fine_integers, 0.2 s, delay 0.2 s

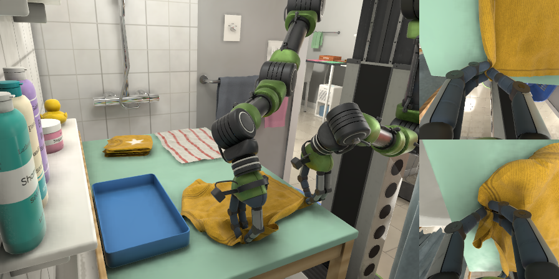R 580 236 819, 0 0 -100, 7 -100 0, 1, tips 0 -11 147, 12 7 147, -12 6 147. L 347 188 832, 0 0 -100, 1 -100 0, 0, tips 0 4 145, 12 -7 147, -12 -7 146. Base. Camera 895 693 1238, -41 -85 -34, -91 42 3
58028,23613,81850,31376,1127,57,66,0,-1123,14697,1152,667,14722,-1151,640,14713,34654,18779,83169,-31386,-96,-26,0,0,384,14514,1152,-715,14653,-1152,-739,14621,0,0,0

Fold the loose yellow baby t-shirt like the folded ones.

57956,23395,81443,31343,1131,23,0,0,2122,12624,1151,-1836,13300,-1152,-1857,13299,34684,18781,83159,-31384,-94,-21,0,0,-2688,12420,1151,1758,13313,-1152,1614,13299,-17,-5,-2
